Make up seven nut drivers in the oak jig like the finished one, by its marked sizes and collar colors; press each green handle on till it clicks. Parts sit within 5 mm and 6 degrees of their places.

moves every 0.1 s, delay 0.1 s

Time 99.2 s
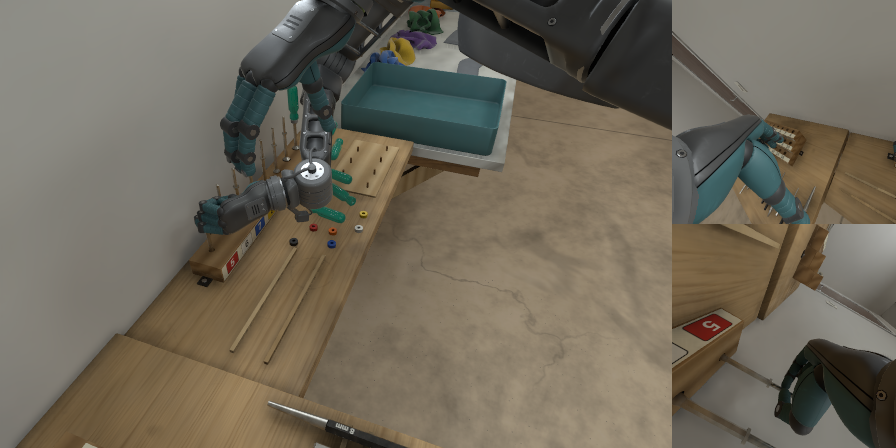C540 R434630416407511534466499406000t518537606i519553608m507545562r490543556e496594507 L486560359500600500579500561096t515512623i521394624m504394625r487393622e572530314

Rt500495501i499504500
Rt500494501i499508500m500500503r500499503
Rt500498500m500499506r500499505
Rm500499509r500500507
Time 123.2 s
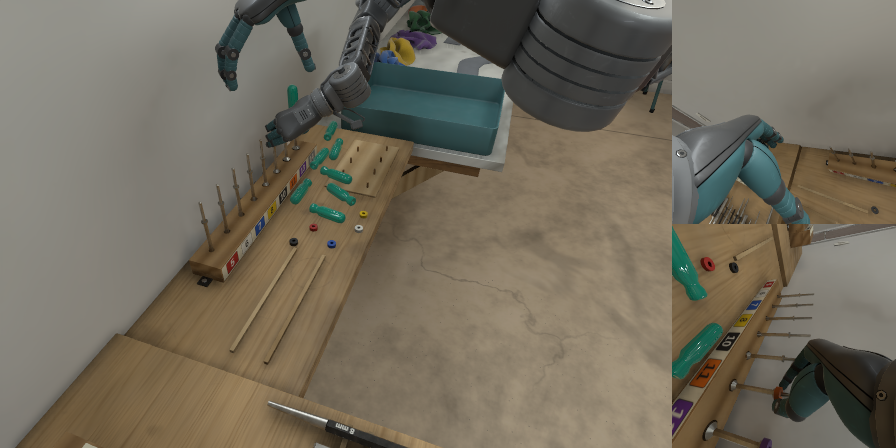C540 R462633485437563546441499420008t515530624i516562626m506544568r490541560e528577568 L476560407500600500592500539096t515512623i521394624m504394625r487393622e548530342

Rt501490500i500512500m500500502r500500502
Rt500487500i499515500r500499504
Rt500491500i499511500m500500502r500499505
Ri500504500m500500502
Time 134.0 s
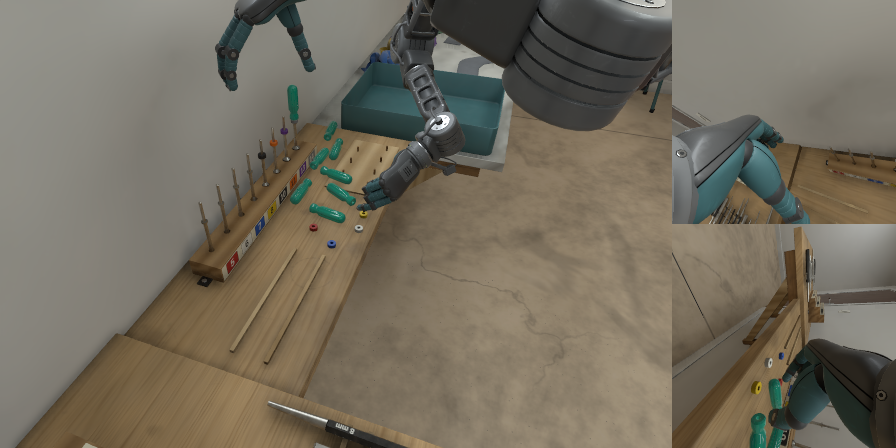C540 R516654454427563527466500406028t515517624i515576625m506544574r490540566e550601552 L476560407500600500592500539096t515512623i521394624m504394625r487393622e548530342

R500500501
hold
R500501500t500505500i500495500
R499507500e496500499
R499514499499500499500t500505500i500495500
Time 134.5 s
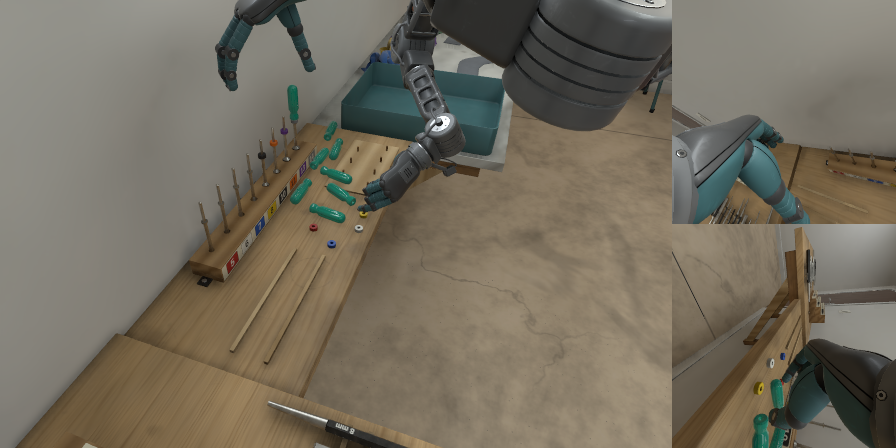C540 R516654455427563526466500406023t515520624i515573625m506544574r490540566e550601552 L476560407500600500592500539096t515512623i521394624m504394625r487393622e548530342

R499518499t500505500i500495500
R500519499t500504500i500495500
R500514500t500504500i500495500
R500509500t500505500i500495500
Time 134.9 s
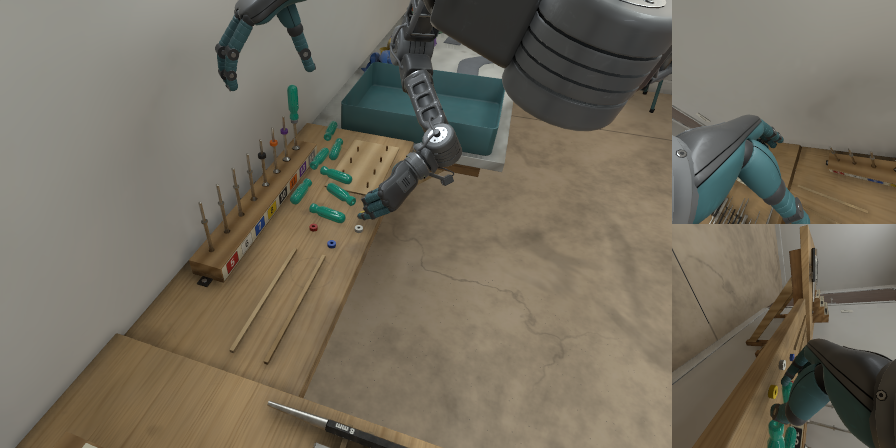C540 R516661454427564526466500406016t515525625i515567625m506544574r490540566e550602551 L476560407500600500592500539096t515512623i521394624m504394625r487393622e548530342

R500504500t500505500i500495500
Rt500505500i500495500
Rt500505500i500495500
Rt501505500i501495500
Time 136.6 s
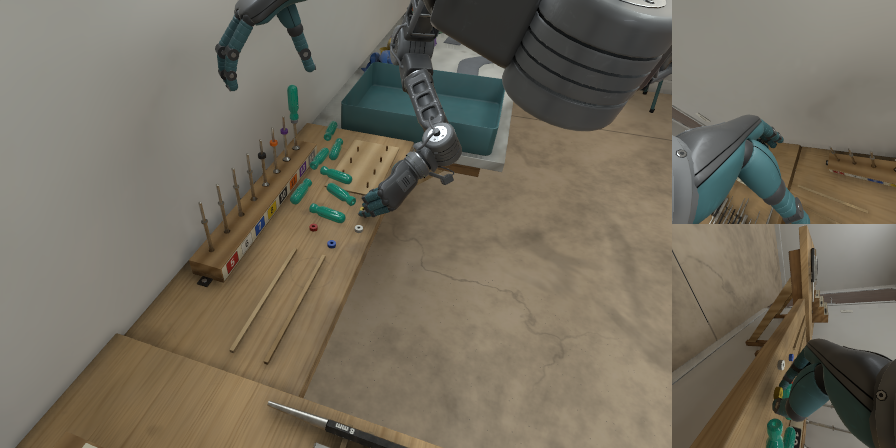C540 R515656454428564526466500406007t515531624i516561626m507544569r490541561e548600553 L476560407500600500592500539096t515512623i521394624m504394625r487393622e548530342

R454447501e471487508
R446452501e467486505
R441458501
R437462501
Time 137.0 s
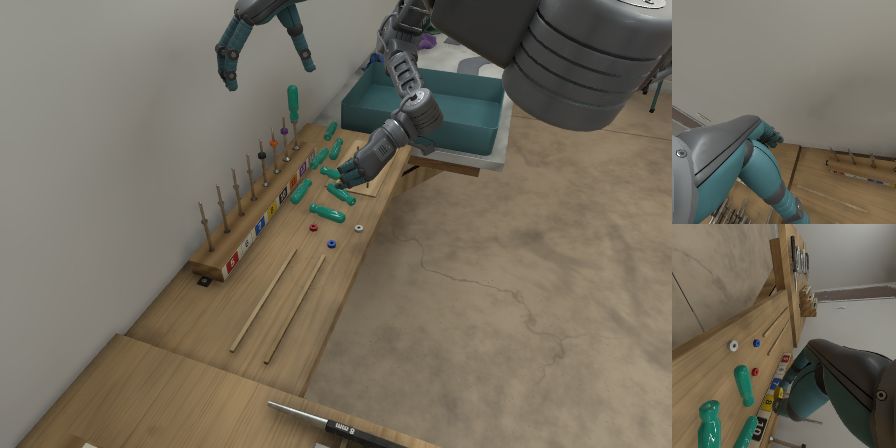C540 R497636455428564526466500406007t515531624i516561626m507544569r490541561e536595555 L476560407500600500592500539096t515512623i521394624m504394625r487393622e548530342

R435467502i501494498m500500499r500500499
R434471502500501500500t501507499i501493498
R434477503t500506499
R438482504
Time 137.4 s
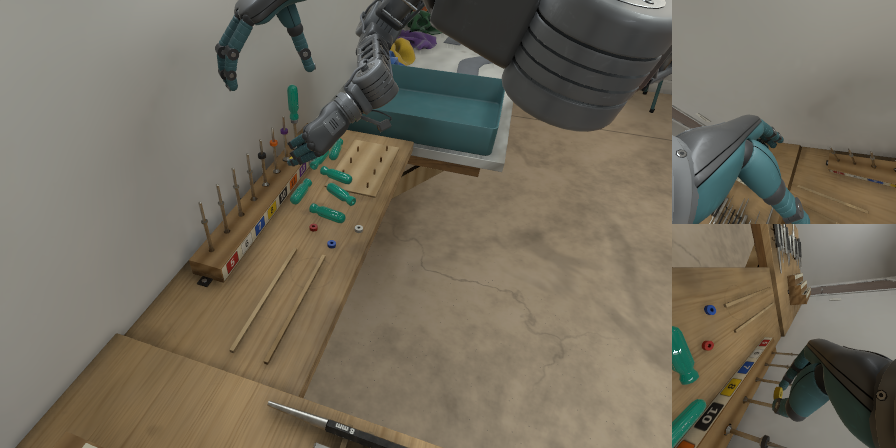C540 R470623456428564527465500406007t515531625i516560626m507544568r490541560e524589555 L476560407500600500592500539096t515512623i521394624m504394625r487393622e548530342

R452492505i500494498e481486499
R467499504i501495499
R484502502t501506499
Ri501495499
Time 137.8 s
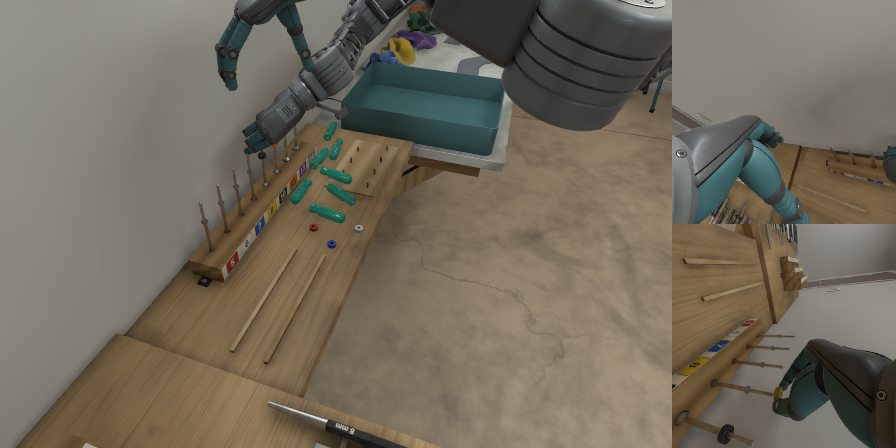C540 R453620457428564527465501406007t515531625i516561626m507544568r490541560e518585554 L476560407500600500592500539096t515512623i521394624m504394625r487393622e548530342

hold
hold
hold
hold
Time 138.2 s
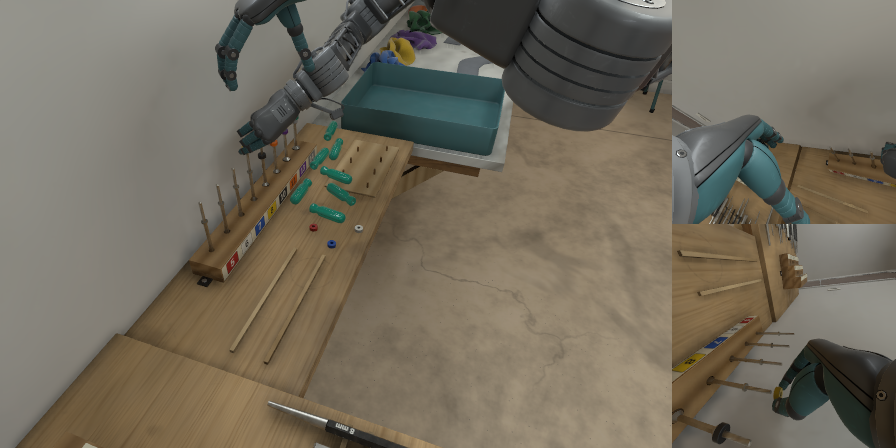C540 R452620457428564527465500406007t515531625i516561626m507544568r490541560e518585554 L476560407500600500592500539096t515512623i521394624m504394625r487393622e548530342

R501501500
hold
hold
R500500499
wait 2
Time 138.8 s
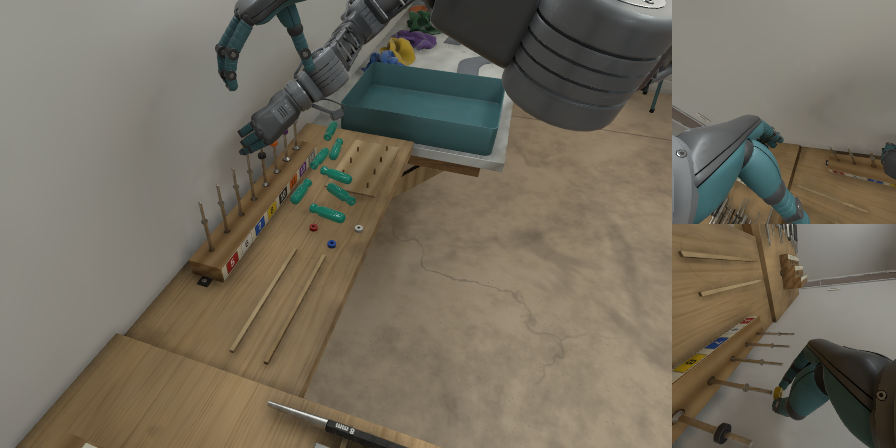C540 R452620457428564527465500406007t515531625i516561626m507544568r490541560e519585554 L476560407500600500592500539096t515512623i521394624m504394625r487393622e548530342

R500502500
R500504500
R500506500
R500506501
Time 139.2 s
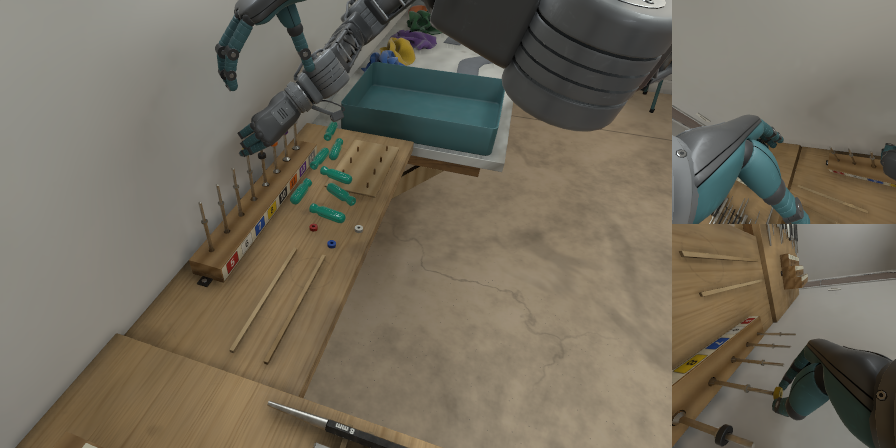C540 R452621457428564527465500406007t515531625i516561626m507544568r490541560e519585554 L476560407500600500592500539096t515512623i521394624m504394625r487393622e548530342

R500506501
R500506500
R500508500
R500510500
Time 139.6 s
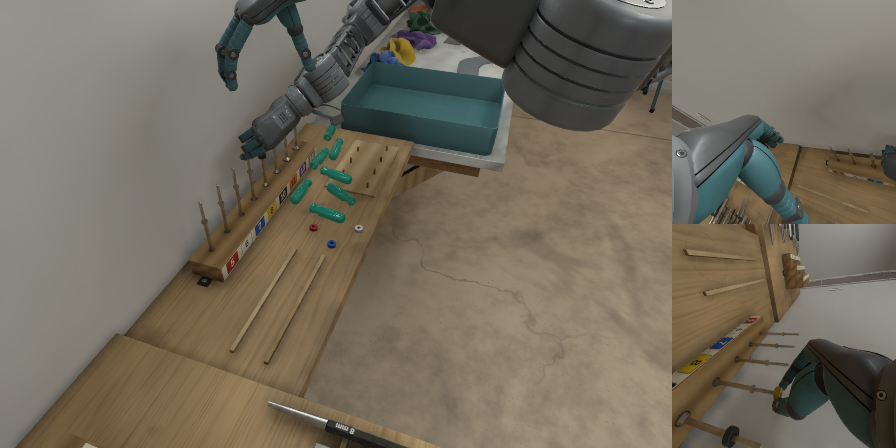C540 R452624457428564527465500406007t515531625i516561626m507544568r490541560e520586554 L476560407500600500592500539096t515512623i521394624m504394625r487393622e548530342

R500512500500500501500
R500514500
R500515500
R500514500
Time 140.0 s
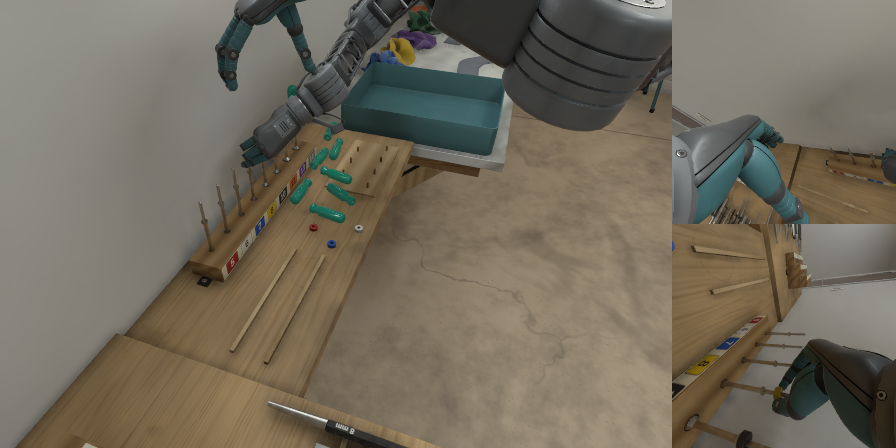C540 R452629457427563527465500406007t515531625i516561626m507544568r490541560e521588553 L476560407500600500592500539096t515512623i521394624m504394625r487393622e548530342

R500511500
R500507500
R500503500
hold
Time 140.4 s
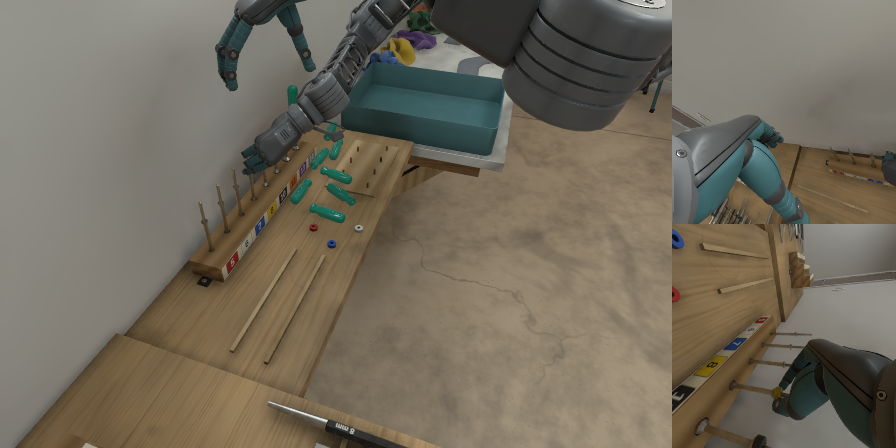C540 R452632457427563527465500406007t515531625i516561626m507544568r490541560e522589553 L476560407500600500592500539096t515512623i521394624m504394625r487393622e548530342

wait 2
R500500500
Rt501503499i500497499
Rt499500500i500499500
Rt500498500i500502500
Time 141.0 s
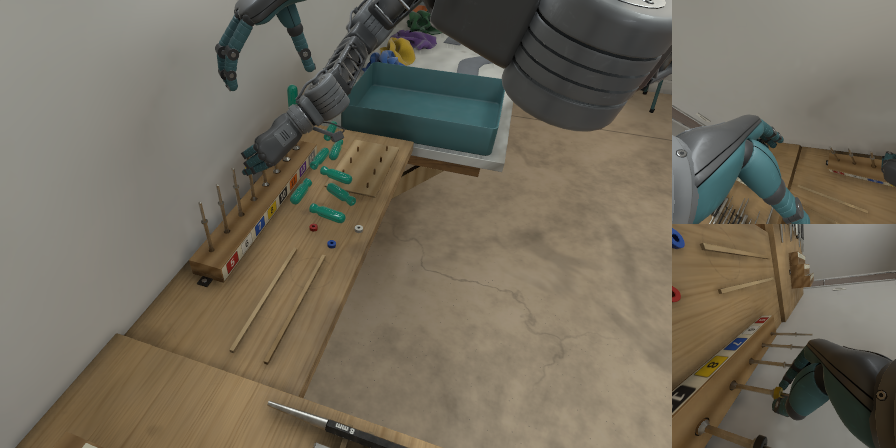C540 R452633457427563527465500406007t515530625i516561626m507544568r490541560e522589553 L476560407500600500592500539096t515512623i521394624m504394625r487393622e548530342

Rt500496500i500504500
Rt501490499i500511499m500500502r500500501
Rt500487499i499515499m500499503r500499503
Rt500490500i499512500m500499504r500499504
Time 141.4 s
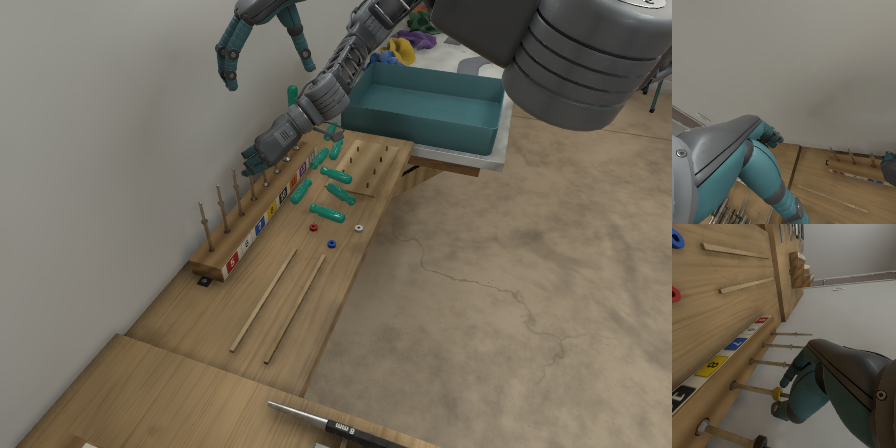C540 R452633457427563527465500406021t515522624i516571625m507544569r490541561e522589553 L476560407500600500592500539096t515512623i521394624m504394625r487393622e548530342

Rt500495500i500506500m500500504r500500504
Ri500501500
Rm500501502r500500502
hold
hold
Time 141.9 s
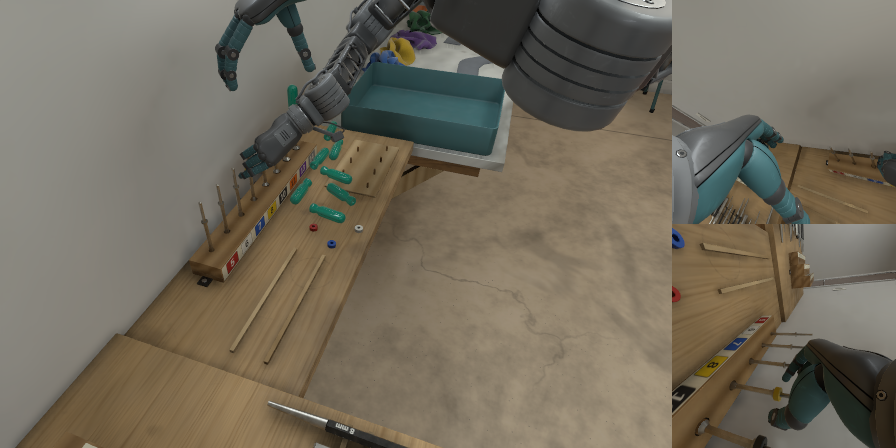C540 R452633457427563527465500406029t515517624i515577625m507544574r490540566e522589553 L476560407500600500592500539096t515512623i521394624m504394625r487393622e548530342

R505499498
R515496494
R530495486
R544498477
R553505470
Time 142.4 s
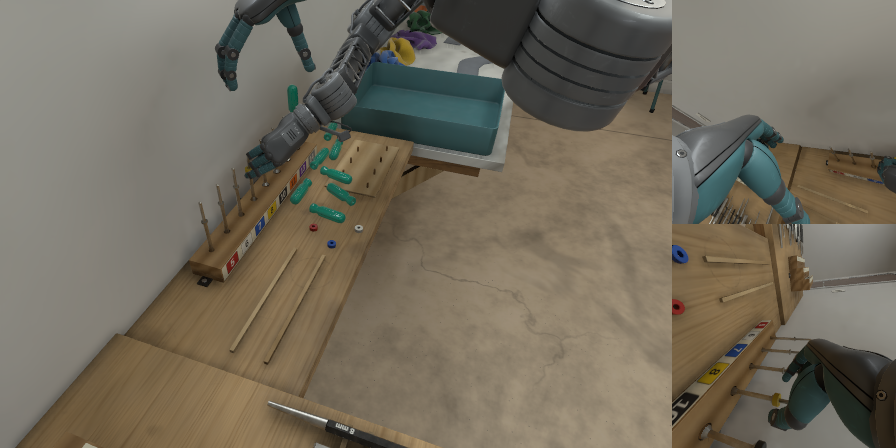C540 R460631454427563527465500406029t515517624i515577625m507544574r490540566e525592550 L476560407500600500592500539096t515512623i521394624m504394625r487393622e548530342

R555512467e518526474
R553519466
R550525467
R547531468
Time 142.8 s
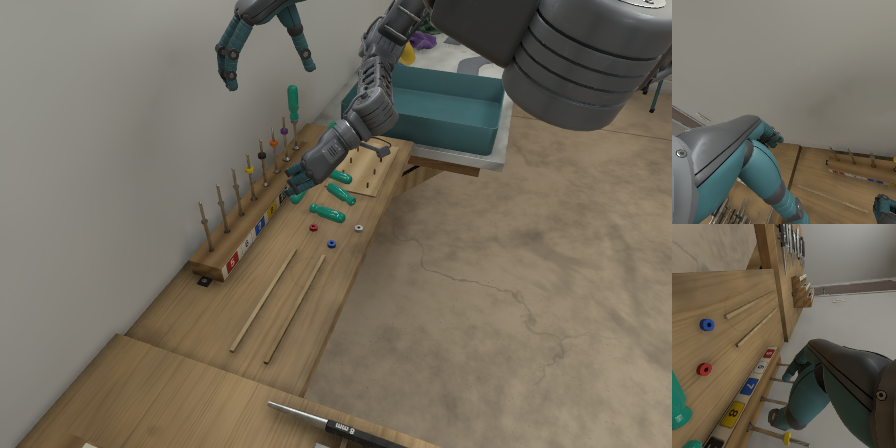C540 R481637441427563527465500406029t515517624i515577625m507544574r490540566e533603539 L476560407500600500592500539096t515512623i521394624m504394625r487393622e548530342

R541535471500499499500
R531533477
R519528486
R509519494
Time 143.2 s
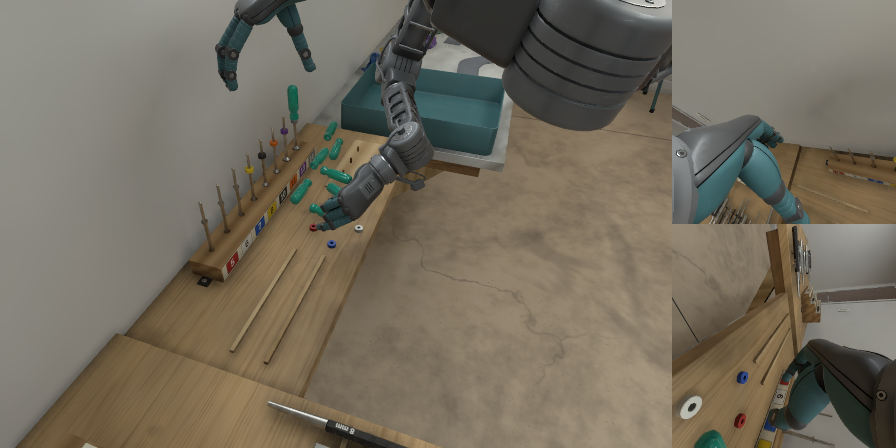C540 R496650430427564526466500406029t515517624i515577625m507544574r490540566e541609530 L476560407500600500592500539096t515512623i521394624m504394625r487393622e548530342

R502509498
hold
R500500500500500500500
hold
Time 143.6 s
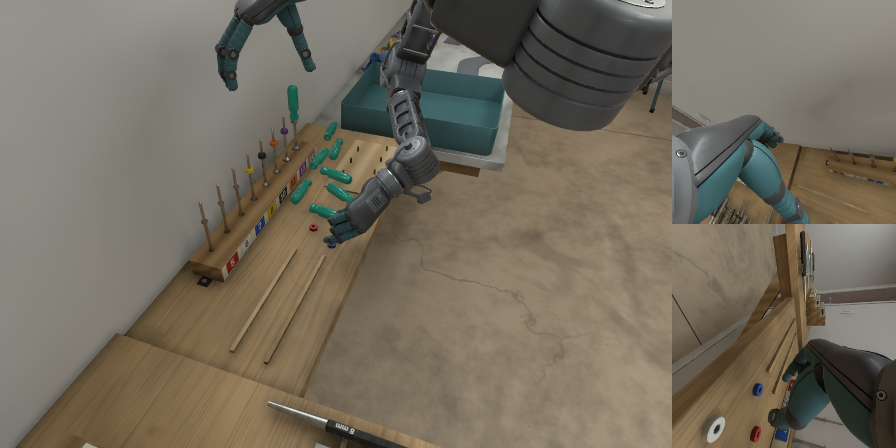C540 R498653429427564526466500406029t515517624i515577625m507544574r490540566e542609529 L476560407500600500592500539096t515512623i521394624m504394625r487393622e548530342

R500501500t500505500i500495500
R500507500e497499499
R499515501t500505500i500495500
R499519501t500504500i500495500
R500519500500500501500t500504500i500495500
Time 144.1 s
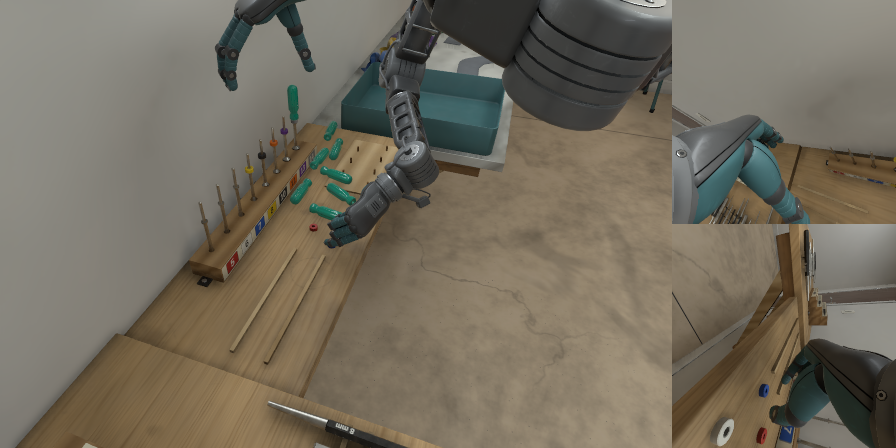C540 R497658429427563526466500406020t515522624i515571625m507544574r490540566e542609529 L476560407500600500592500539096t515512623i521394624m504394625r487393622e548530342

R501514500t500504500i500495500
R500509500t500504500i500495500
R499504500t500504500i500495500
Rt500504500i500495500
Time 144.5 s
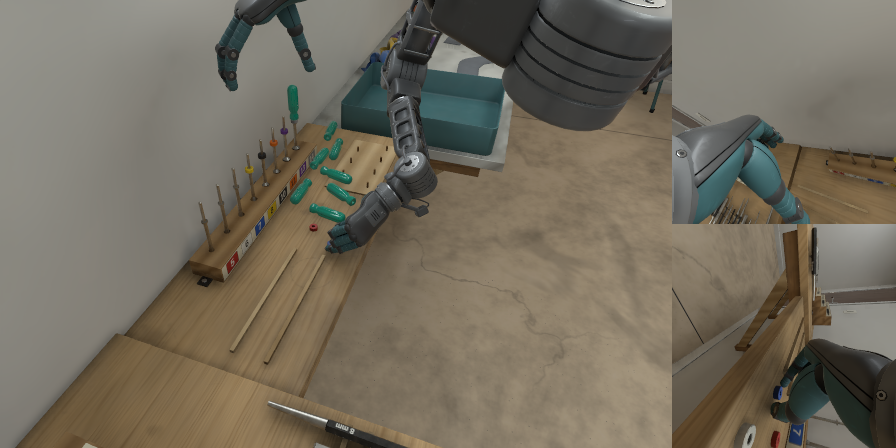C540 R497662429427563526466500406013t515526624i515565626m507544574r490540566e542610528 L476560407500600500592500539096t515512623i521394624m504394625r487393622e548530342

Rt500505500i500494500
Rt500505500i500494500
Rt501505500i501494500
Rt501503499i501496499
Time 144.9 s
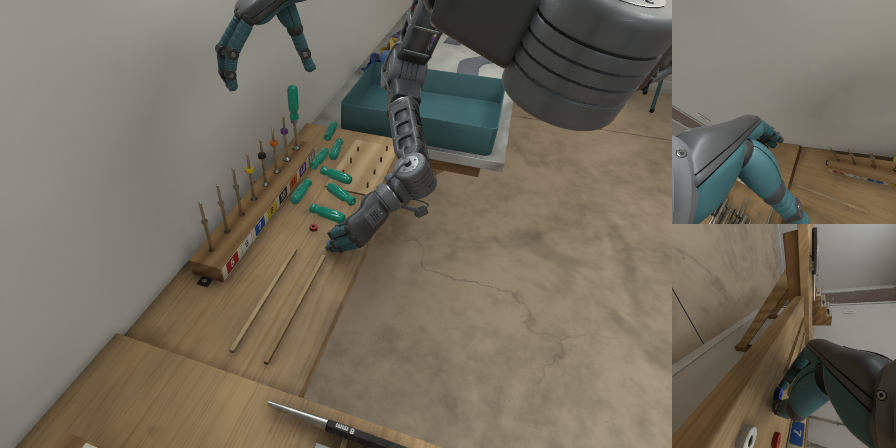C540 R497662429427563526466500406008t515530625i515561626m507544574r490540566e542610528 L476560407500600500592500539096t515512623i521394624m504394625r487393622e548530342

Rt501506498i501493497m500500498r500500497
Rm500500497
Rt500507498i501493498
Ri501494499m500500497r500500497
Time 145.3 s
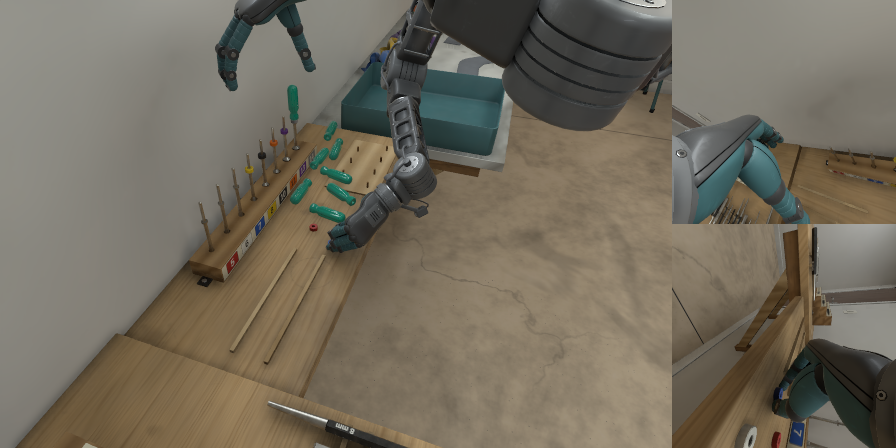C540 R497662429427563526466500406007t515530624i516559625m507544571r490540563e542610528 L476560407500600500592500539096t515512623i521394624m504394625r487393622e548530342

Rt501507499m500500497
Rr500501498
hold
R500495500
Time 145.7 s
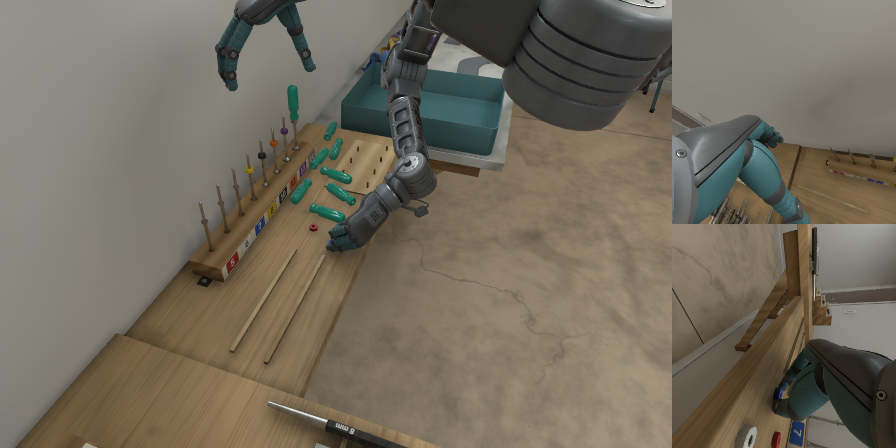C540 R497662429427563526466500406007t515530625i516559626m507544569r490541561e542610528 L476560407500600500592500539096t515512623i521394624m504394625r487393622e548530342

R499484500
R493469502
R484455504
R472448507e479491510
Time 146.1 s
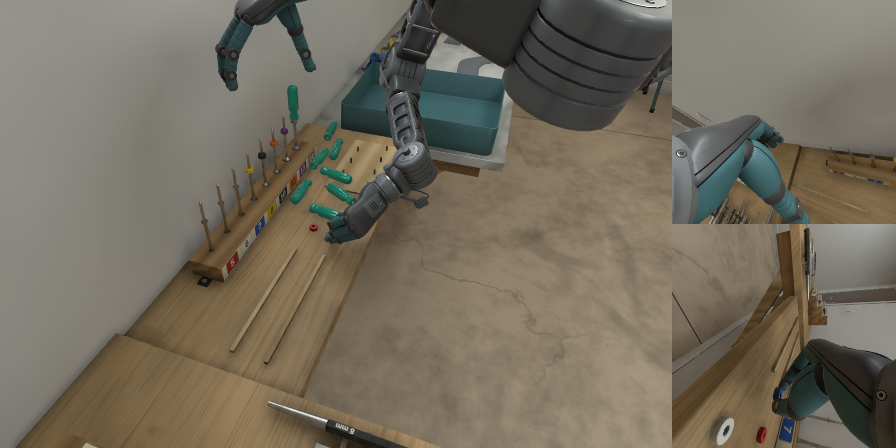C540 R496654429427563526466500406007t515530625i516560626m507544569r490541561e541609529 L476560407500600500592500539096t515512623i521394624m504394625r487393622e548530342

R463448509e474488510
R456454512e472486510
R453459513500501500500e473485509
R449463514
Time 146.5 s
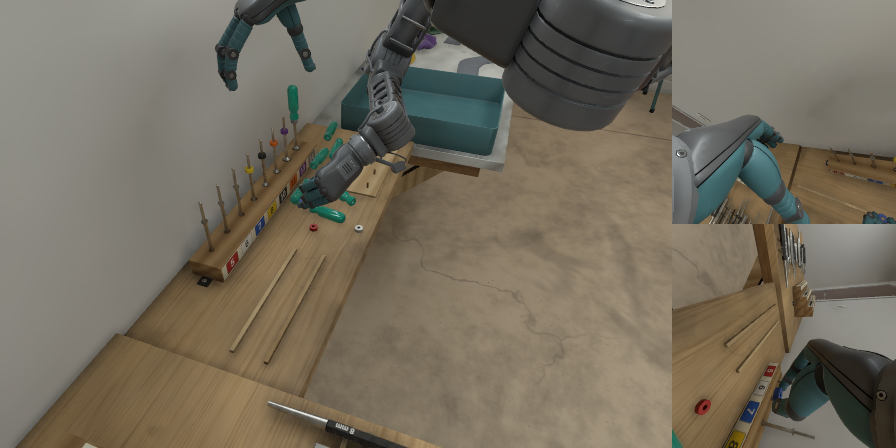C540 R479633434427563527466500406007t515530625i516560626m507544569r490541561e530603534 L476560407500600500592500539096t515512623i521394624m504394625r487393622e548530342

R446466514500501501500
R445472515
R446479515
R453486513
